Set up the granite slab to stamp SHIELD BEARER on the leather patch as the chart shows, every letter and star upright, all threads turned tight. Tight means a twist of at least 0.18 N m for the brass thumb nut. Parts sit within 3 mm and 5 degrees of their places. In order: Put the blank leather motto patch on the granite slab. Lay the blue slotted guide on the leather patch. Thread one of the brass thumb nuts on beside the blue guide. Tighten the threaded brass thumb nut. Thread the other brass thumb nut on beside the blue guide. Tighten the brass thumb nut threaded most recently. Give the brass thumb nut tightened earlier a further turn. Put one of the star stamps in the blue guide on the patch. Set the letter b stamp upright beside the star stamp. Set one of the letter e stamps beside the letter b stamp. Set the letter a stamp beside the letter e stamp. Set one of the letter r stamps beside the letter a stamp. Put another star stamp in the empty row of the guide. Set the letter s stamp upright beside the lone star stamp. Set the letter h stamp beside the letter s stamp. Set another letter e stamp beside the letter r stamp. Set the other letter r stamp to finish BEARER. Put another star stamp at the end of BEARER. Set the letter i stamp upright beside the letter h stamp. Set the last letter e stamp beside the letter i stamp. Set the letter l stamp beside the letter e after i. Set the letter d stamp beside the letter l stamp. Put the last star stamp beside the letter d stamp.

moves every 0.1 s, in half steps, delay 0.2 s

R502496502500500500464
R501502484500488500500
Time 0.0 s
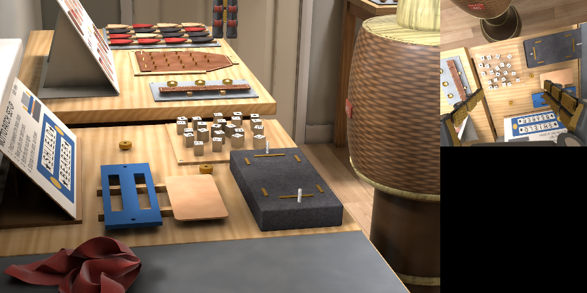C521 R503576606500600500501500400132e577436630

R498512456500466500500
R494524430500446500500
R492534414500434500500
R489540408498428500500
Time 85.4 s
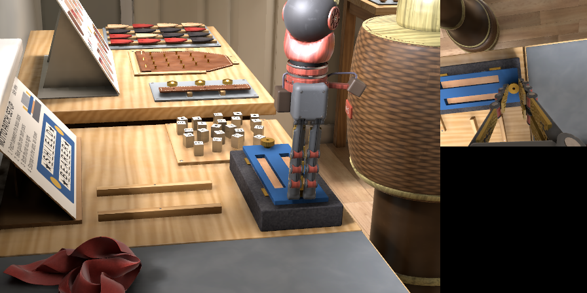C521 R534623529499600500489500401024e571468579

R506496502500614500500
R506496500500614500500
R504494500500614500500
R504494500500614500510
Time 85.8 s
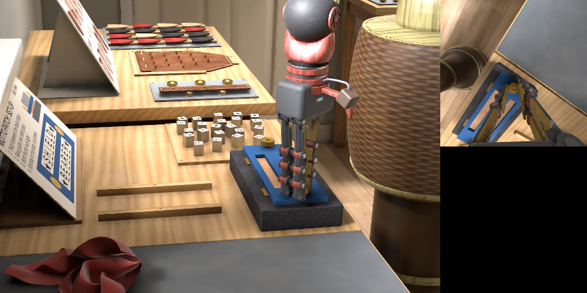C521 R535623529499600500425499434024e571468579

R504494500498614500509
R504494502498606500500
R504494502500566500500
R502496502500524500500
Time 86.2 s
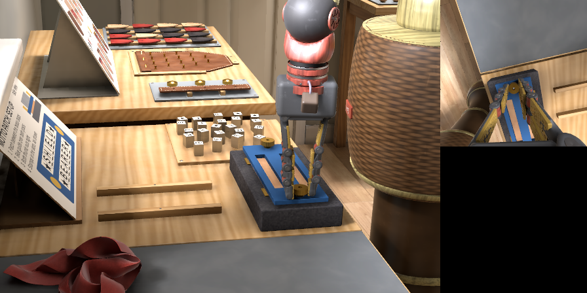C521 R535623529500600500401500511024e571468579

hold
hold
R500496502500500500500
R502496502
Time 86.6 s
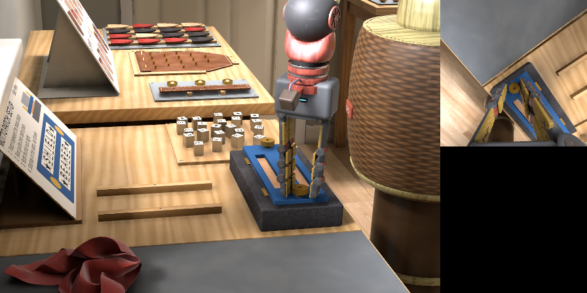C521 R535623529500600500408500540033e571468579

hold
hold
hold
R502496502500456500500
R502496502500412500500
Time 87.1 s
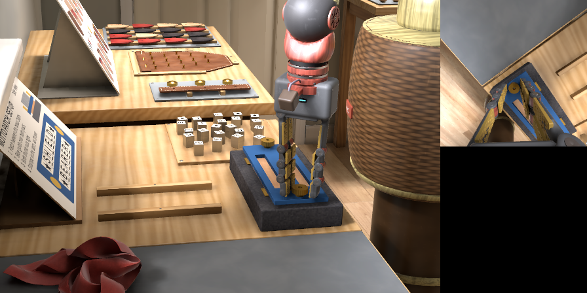C521 R535623529500600500408500540033e571468579

R502496502500394500500
R502496502500394500500
R500496502500394500500
R500496502500394498500
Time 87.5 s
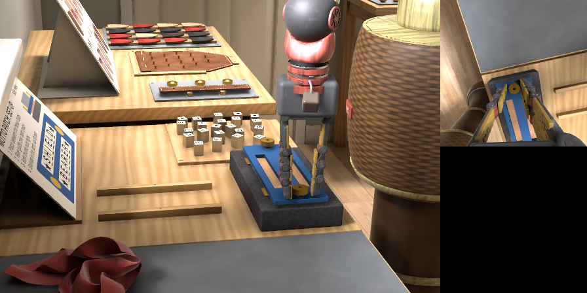C521 R535623529500600500400500491033e571468579

R502496502500394498500
R502496502498392500500
R502496502498392500500
R502496502500394500500
